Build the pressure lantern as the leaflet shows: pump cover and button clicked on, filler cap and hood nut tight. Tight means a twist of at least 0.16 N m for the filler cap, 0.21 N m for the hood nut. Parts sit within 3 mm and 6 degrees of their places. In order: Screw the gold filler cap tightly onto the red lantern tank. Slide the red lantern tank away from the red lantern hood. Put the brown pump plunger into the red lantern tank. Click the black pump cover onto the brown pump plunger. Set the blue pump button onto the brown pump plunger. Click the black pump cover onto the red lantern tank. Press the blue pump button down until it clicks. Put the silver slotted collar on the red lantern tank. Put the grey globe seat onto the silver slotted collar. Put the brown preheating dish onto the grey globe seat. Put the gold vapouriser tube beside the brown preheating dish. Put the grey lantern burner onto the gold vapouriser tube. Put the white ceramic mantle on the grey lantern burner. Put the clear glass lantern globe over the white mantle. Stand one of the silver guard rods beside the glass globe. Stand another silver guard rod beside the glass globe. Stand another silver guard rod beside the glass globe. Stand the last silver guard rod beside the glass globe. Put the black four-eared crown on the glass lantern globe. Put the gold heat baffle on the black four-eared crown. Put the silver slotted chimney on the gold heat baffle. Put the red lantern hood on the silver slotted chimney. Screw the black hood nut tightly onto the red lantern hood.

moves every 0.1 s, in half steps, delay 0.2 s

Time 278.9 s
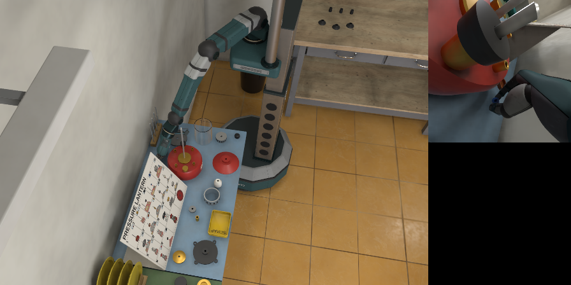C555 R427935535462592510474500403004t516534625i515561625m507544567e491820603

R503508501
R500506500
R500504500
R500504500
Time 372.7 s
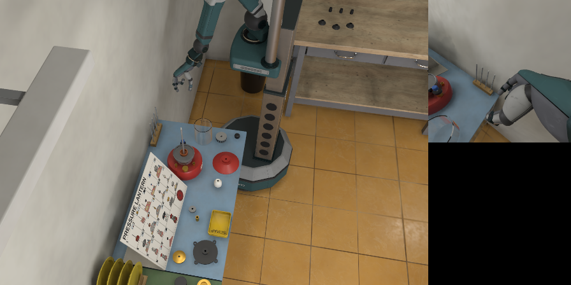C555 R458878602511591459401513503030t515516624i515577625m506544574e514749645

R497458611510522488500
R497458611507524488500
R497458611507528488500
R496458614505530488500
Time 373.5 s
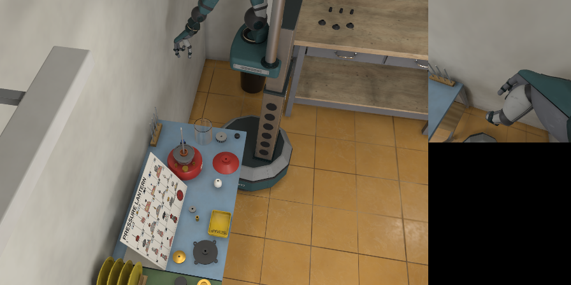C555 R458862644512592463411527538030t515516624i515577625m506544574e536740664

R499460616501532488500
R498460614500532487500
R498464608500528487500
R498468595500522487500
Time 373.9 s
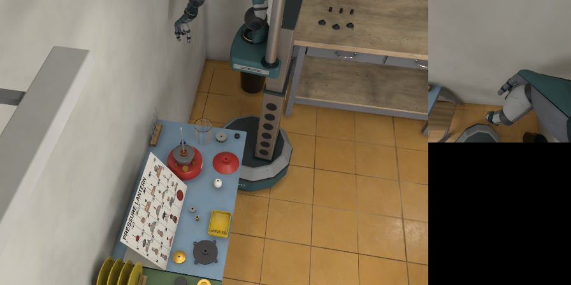C555 R458854665511592461424533557030t515516624i515577625m506544574e543739666

R500476572499514489500
R502484548500508491500
R502494526
hold
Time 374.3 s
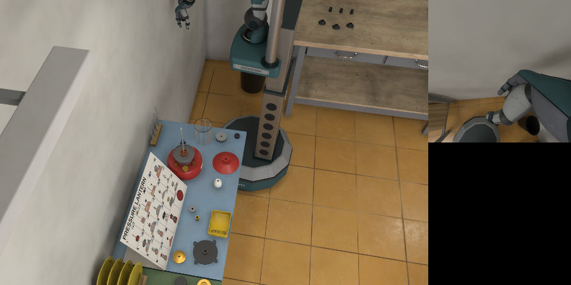C555 R457847682513590459438540567030t515516624i515577625m506544574e542739667

R500500504
hold
hold
hold
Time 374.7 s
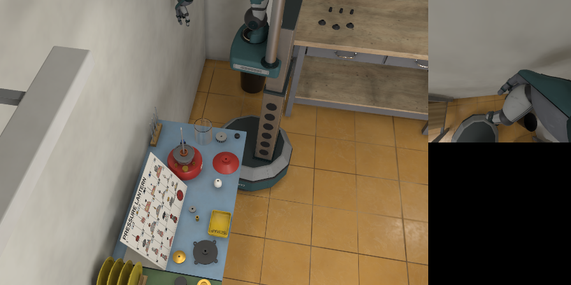C555 R458846685514590458439541568030t515516624i515577625m506544574e542739668

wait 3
B499500498
B496500493
B492500486
B487500478
R503498501 B482500470
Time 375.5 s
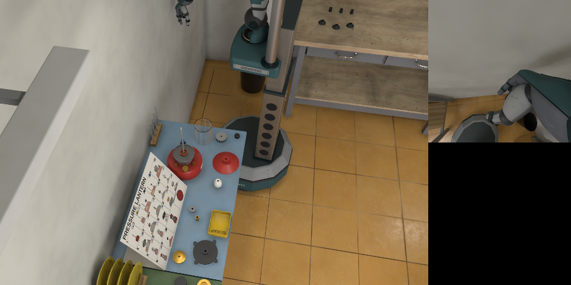C555 R458847686514590458440541569030t515516624i515577625m506544574e542739668

B477501463
B473501456
R501500502 B470501450
B466502443
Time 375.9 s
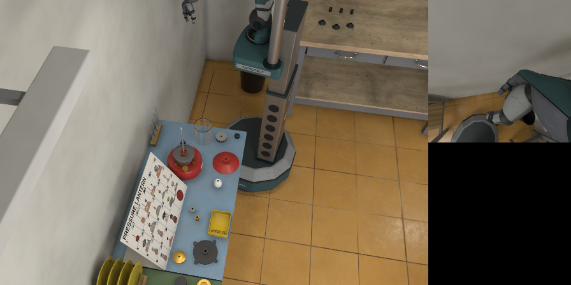C555 R467846692510590458445541573030t515516624i515577625m506544574e549739667

B462502436
B459503432
B456503428
B453503423
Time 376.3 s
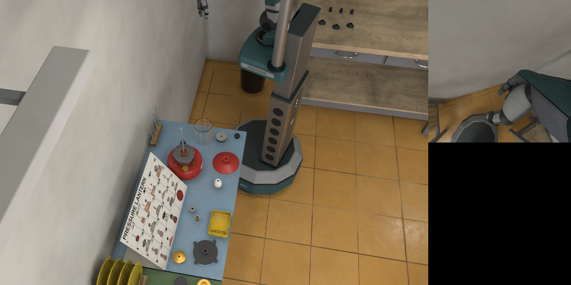C555 R486847702504590456458541581030t515516624i515577625m506544574e563739664

B451504420
R502498499500502500500 B449504416
B448504415
R500500500 B447504414
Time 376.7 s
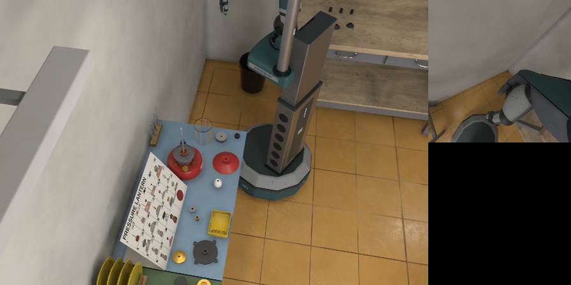C555 R514846710494590457476541588030t515516624i515577625m506544574e581739657

B446505410
B446505411
B447505412
R500500500 B447505414
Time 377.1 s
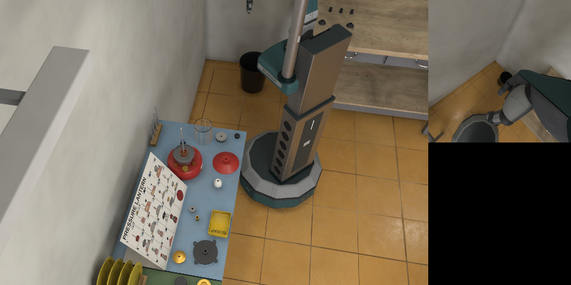C555 R547846712483590460499541591030t515516624i515577625m506544574e599739644

B448505415
B449504418
B451504421
B453504423
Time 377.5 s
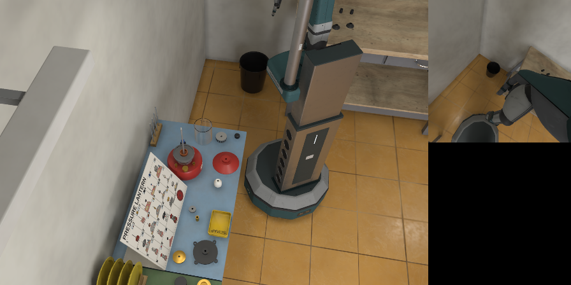C555 R581846706473590465522541588030t515516624i515577625m506544574e614739627

B456504427
B459503433
B462503439
B465503444
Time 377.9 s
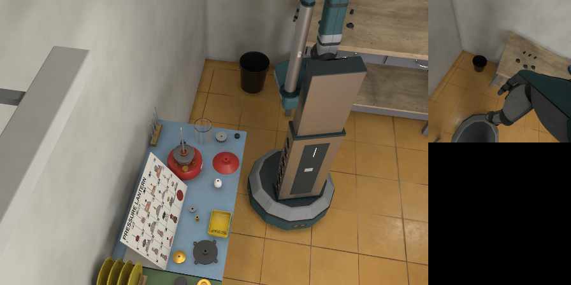C555 R608846693466590472542541581030t515516624i515577625m506544574e622739609

R498500501 B469502450
B473502457
B478502464
B482502471
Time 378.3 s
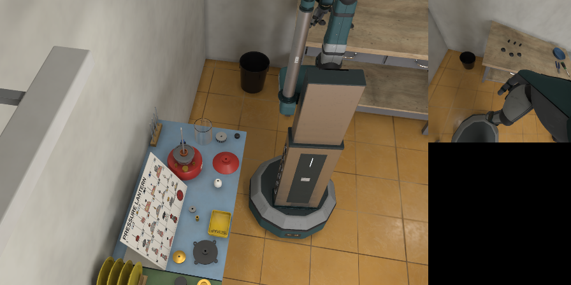C555 R626846679462590478555541573030t515516624i515577625m506544574e626739594

R500500500500498500500 B486501479
B491501486
R498500501 B496501493
B496501497
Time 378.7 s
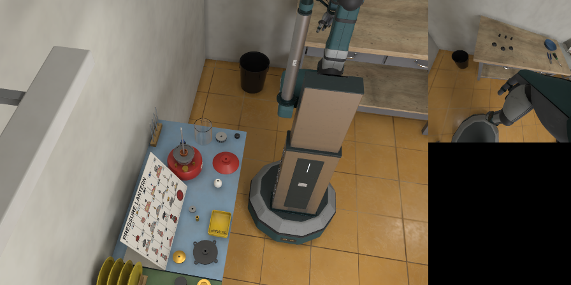C555 R635846671460590481561541568030t515516624i515577625m506544574e627739586

B489501497
B479501498
B469501503
B460500508
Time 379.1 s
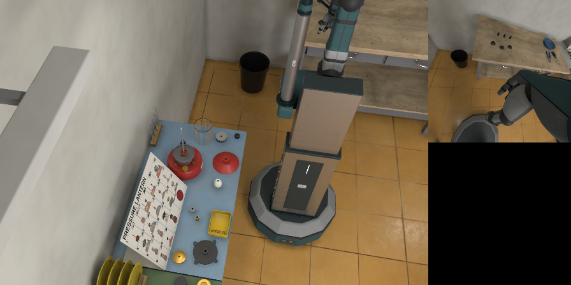C555 R636847669460590482562541567030t515516624i515577625m506544574e627739583

B451500509
B443500508
B436499507
B432499508
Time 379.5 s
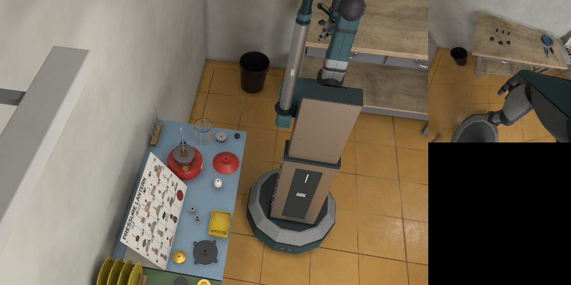C555 R634847653460590482562541567030t515516624i515577625m506544574e624739568

B429499507
B428499505
B427498505
B428498504
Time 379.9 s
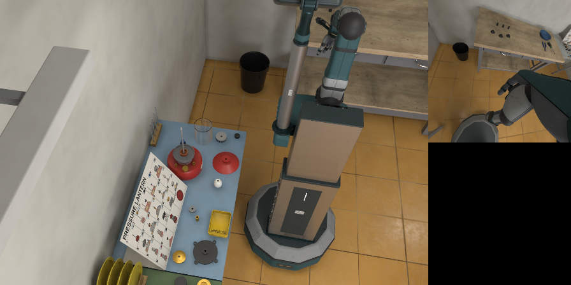C555 R628846626460590482562541567030t515516624i515577625m506544574e619739541

B430498502
B436499500
B442499499
B449499499
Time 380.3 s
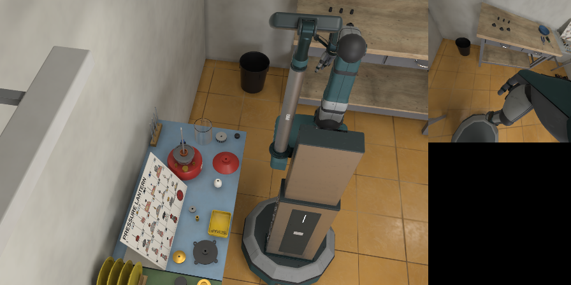C555 R622846597460590482561541568030t515516624i515577625m506544574e613739512

B456499499
B466499498
B476499498
B486499498
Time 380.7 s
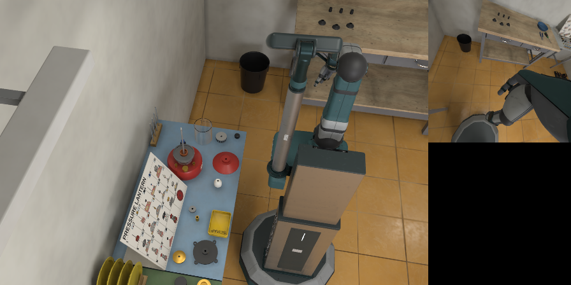C555 R618846576460590482561541568030t515516624i515577625m506544574e610739491

B495499499
B500499504
B501499512
B500499521
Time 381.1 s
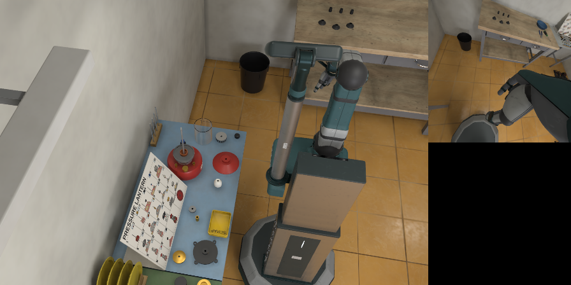C555 R617846569460590482561541568030t515516624i515577625m506544574e608739484

B500499528
B500499535
B500499541
B500499547
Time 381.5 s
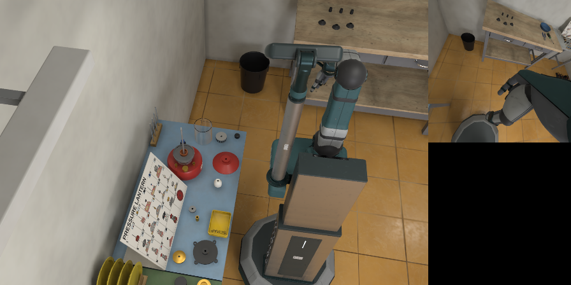C555 R611846570461590480558541571030t515516624i515577625m506544574e607739484

R499500498 B500499553
B500499559
R498500501 B500499565
B501499570
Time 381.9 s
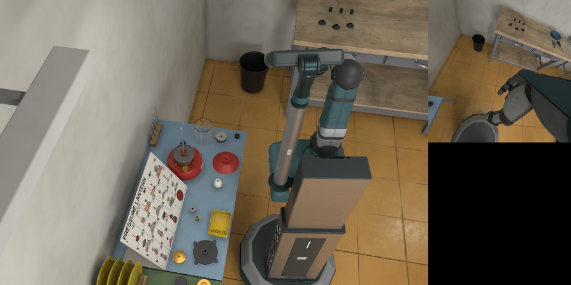C555 R597846570464590475548541578030t515516624i515577625m506544574e604739485

B501499574
B500499578
B500499581
B500499584
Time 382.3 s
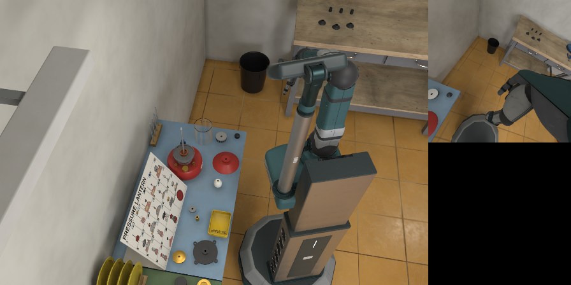C555 R577846567470590468532541585030t515516624i515577625m506544574e600739484

B501499587
B501499589
R499500498 B501499590
B500499591
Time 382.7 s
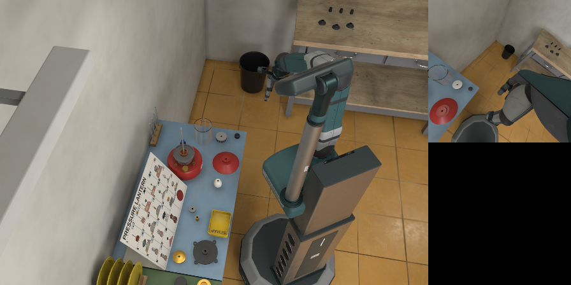C555 R553846557478590462511541591030t515516624i515577625m506544574e595739482

B500499590
B501499589
B501499588
B501498588
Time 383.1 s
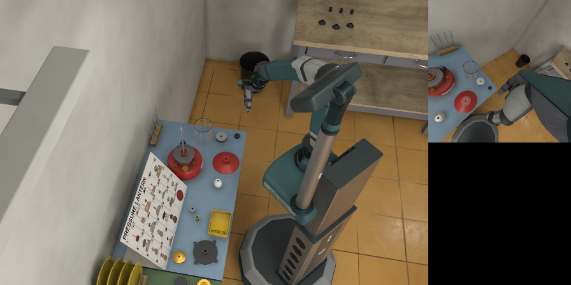C555 R530846540488590458488541590030t515516624i515577625m506544574e590739479

B501498585
B501498581
B501498578
B501498574
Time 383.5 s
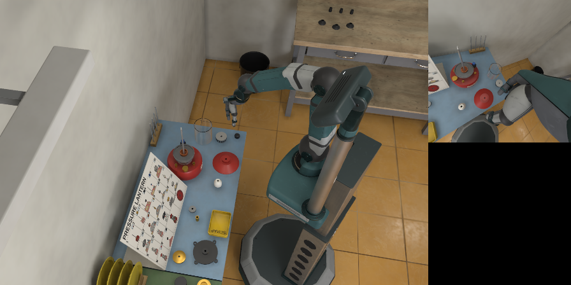C555 R514846520499590456466541585030t515516624i515577625m506544574e587739475

B501498570
R500500500 B501498565
B501498560
B502498554
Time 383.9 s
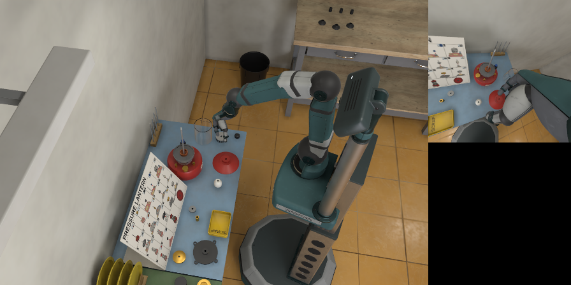C555 R503846499508590457449541575030t515516624i515577625m506544574e584739471

B502498548
B501498542
R501500502 B501498536
B501498528
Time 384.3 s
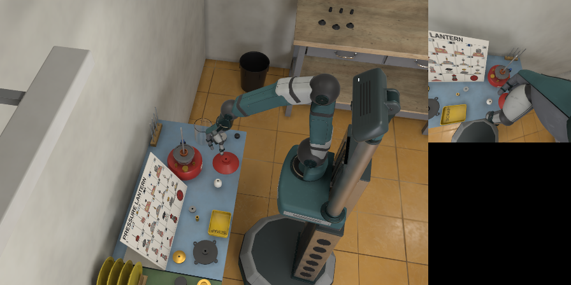C555 R499846483515590459437541566030t515516624i515577625m506544574e583739468

B501498521
R498500501 B501498514
hold
hold
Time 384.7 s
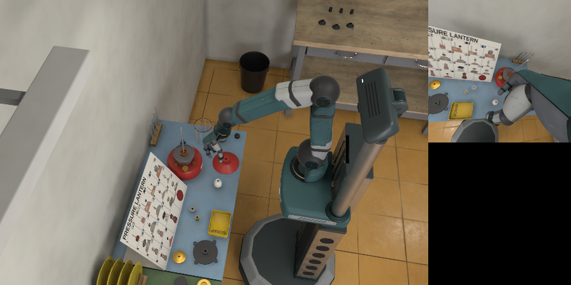C555 R498846474519590460432541561030t515516624i515577625m506544574e583739466

hold
hold
B500500500
hold
hold
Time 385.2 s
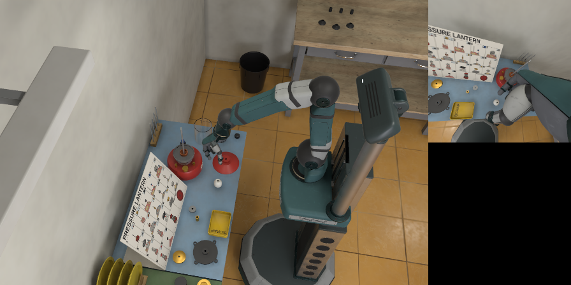C555 R497846472519590461431541560030t515516624i515577625m506544574e583739466

R501512497499500503500t500506500i500494500
R498528492499502507500t500502500i500498500
R497554484500504513500t500507499i501494499m500500499
R492576479498504519500t500504500i500495500m500499500
R486594476500502522500
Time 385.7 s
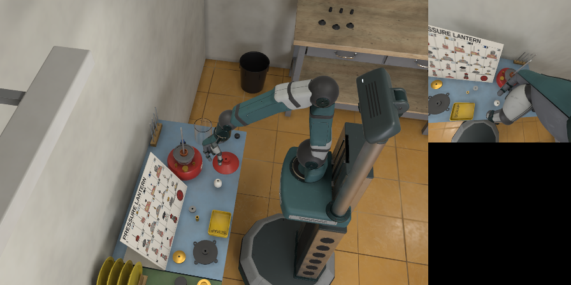C555 R497849472517590460431539560025t515519624i515574625m506544574e582739466

R476604474499502525500t500503501i500497501m500500501
R468610476500498522500t500503500i500496500
R463610478502496521500t500504500i500497500
R463610478503492523500t500505499i500494499m500500499
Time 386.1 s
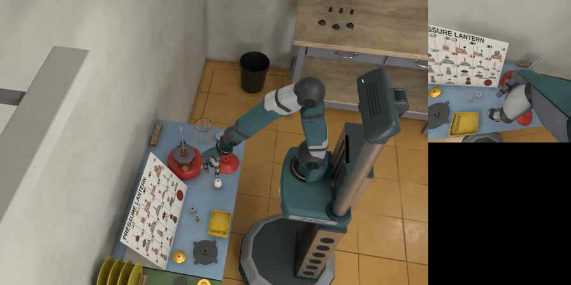C555 R494867467503592460427530561019t515523624i515570626m506543574e569742467

R469610477504490522500t500502500i500499500m499500500
R475612477504488522500
R477614476504488522500m500500501
R479616475503488521500
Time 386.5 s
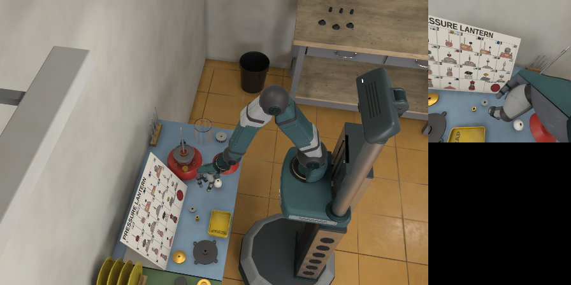C555 R486889463492592461420518557012t516528624i515565625m506543574e543753467

R481614471504488518500
R484606472503490514500
R488592475501492511500
R491568482501494506500
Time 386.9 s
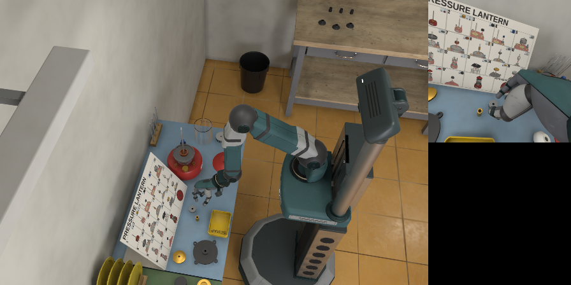C555 R481912457484591463414505551013t515527624i515567626m506543575e520776465

R494542487
R497518495
R499506498
hold
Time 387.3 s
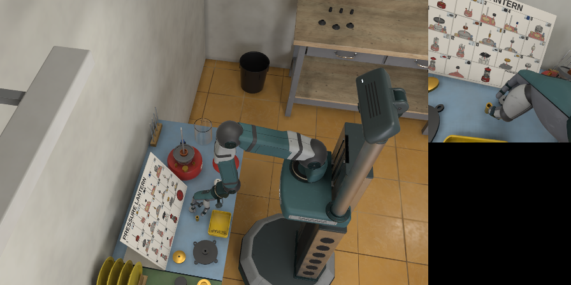C555 R479927453481591463411501546013t515527624i515567626m506543575e511792462

hold
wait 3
R497508495501498502500
R495516489
R493526490500498500500
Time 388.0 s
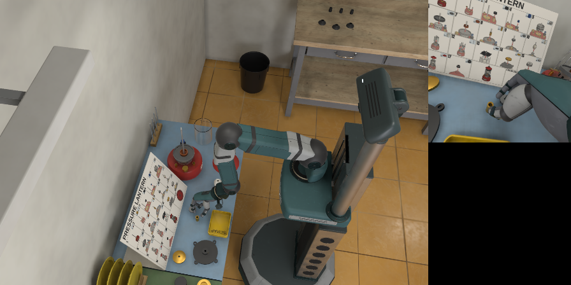C555 R479927453481591463411500546013t515527624i515567626m506543575e510793462

R495530494
R498528496
R500518500
R500508500
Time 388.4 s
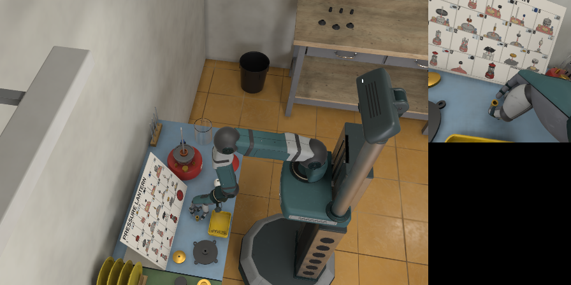C555 R478933451481591462411500545013t515527624i515567626m506543575e509798461

hold
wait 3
Rt500505500i500495500
hold
Ri500494500
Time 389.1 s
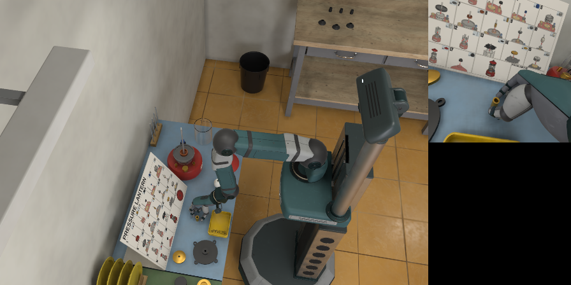C555 R478935451481591462411500545013t515527624i515567626m506543575e508800461

Rt500504500i501494500
Rt500504500i501494500
Rt499502500i500499500
Rt500503499i500495498m500500499
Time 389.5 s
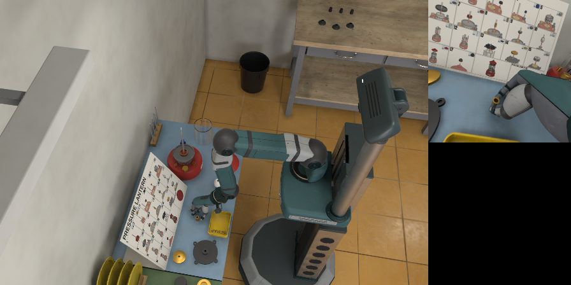C555 R478934451481591462411500545005t516532624i516561626m506543575e508800461

Rt500507498i501492497m500500497
R500498500t501510496i502489496
R499492503m500500497
R500482509500502500500t501511497i502490497m500500497
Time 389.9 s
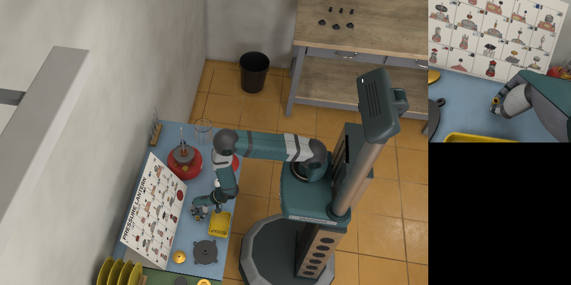C555 R478934451481591462411500545004t515532625i516558625m506544574e508800461

R498466523500506500500m500500497
R497450539500510500500m500500497
R498434555500514500500
R497424566500516500500i501489496m500500497
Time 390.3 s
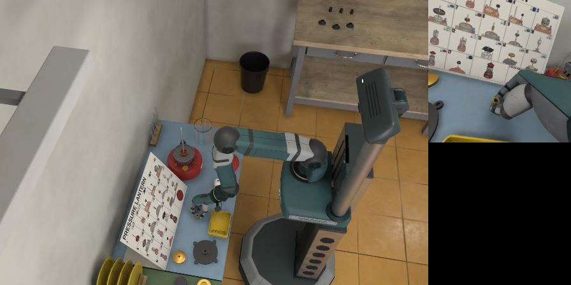C555 R477931453480591463412500547003t516533624i516558626m506544570e509797462

R497416571500518500500
R498416572500518500500
R500416572500518500500m500500497
R500418572500516500500
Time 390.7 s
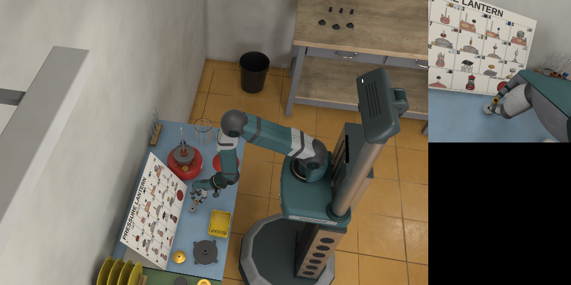C555 R477916465476591465417500556003t515533624i516558625m507544567e516782470

R501416571502516499500
R503414570500516500500m500501498
R505412569500518500500
R507414568500516500500
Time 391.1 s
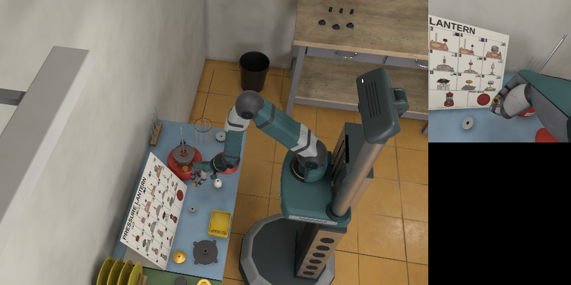C555 R476899480472591468425500566003t515533624i516558625m507544564e529766477

R507414568502516499500
R505412569502516499500
R503412570500516500500
R497414571500516500500
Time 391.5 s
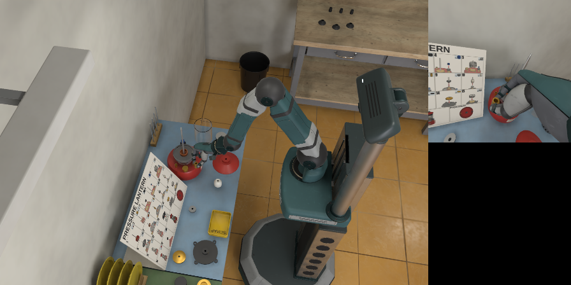C555 R477881493468590472433500574003t515533624i516558625m507545563e546753479

R489418572500514500500
R481422574502512499500
R469426578502512499500
R462434577500510500500
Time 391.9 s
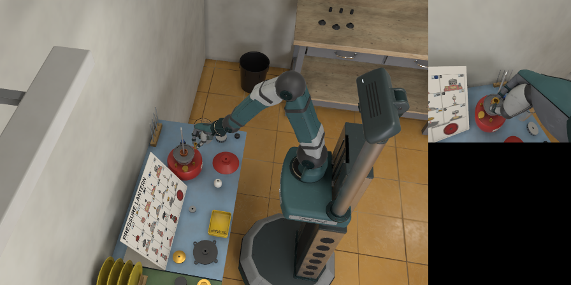C555 R477864507465590475442500581003t515533624i516558625m507545563e560745478

R453450568500508500500
R451470553
R460490533
R475506512
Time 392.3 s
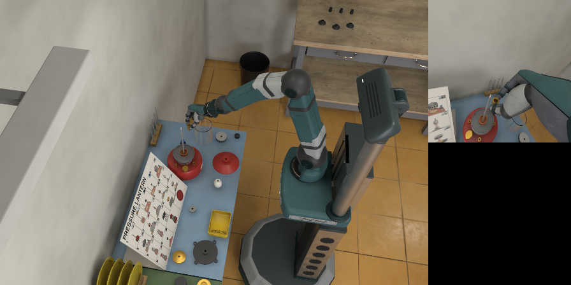C555 R469850522464591478447500585003t515533624i516558625m507545563e563745479

R489508501
hold
hold
R500500500
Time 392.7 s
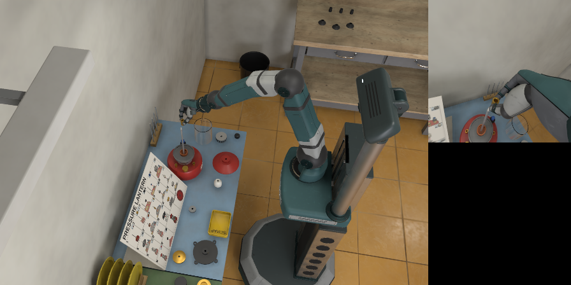C555 R463850526464591478448500585003t515533624i516558625m507545563e559747482

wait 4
R496506500
R492512497500498500500
R489516496
R491516495
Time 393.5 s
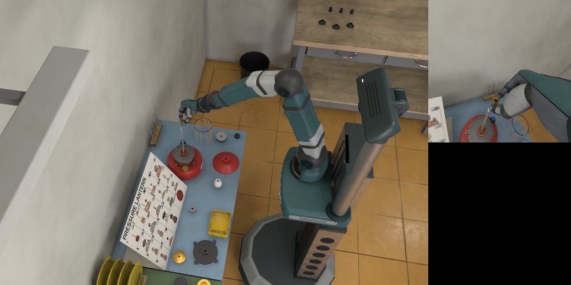C555 R463850526464591478448500585003t515533624i516558625m507545563e558747482

R495514498
R497512499t502511497i501490497
R500514500
R500516500
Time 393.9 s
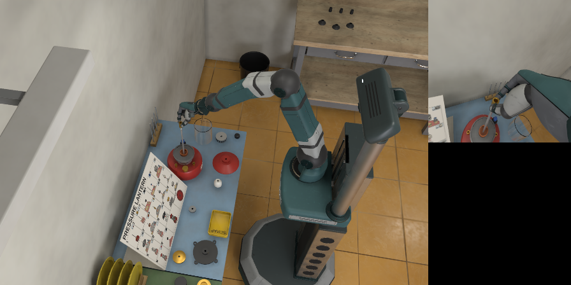C555 R461853525464591477447500585003t515533624i516558625m507545563e556748483

R500526500
R500536500
R500556500
R500570500
